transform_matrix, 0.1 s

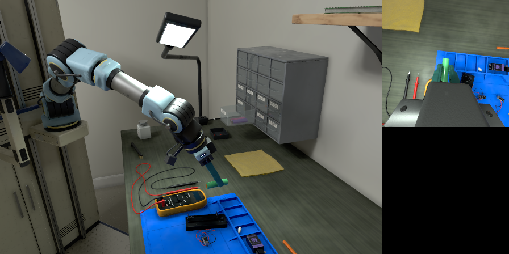R 132 -861 85, 33 -31 -89, -69 -72 0, 16. Camera -512 -1164 541, 79 48 -37, 50 -86 -4
matrix: 0.642 -0.692 0.331 0.132 -0.617 -0.722 -0.313 -0.861 0.455 -0.004 -0.890 0.085; gripper: 0.016

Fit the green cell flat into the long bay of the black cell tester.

matrix: 0.573 -0.764 0.297 0.078 -0.677 -0.646 -0.354 -0.858 0.462 0.002 -0.887 0.089; gripper: 0.000
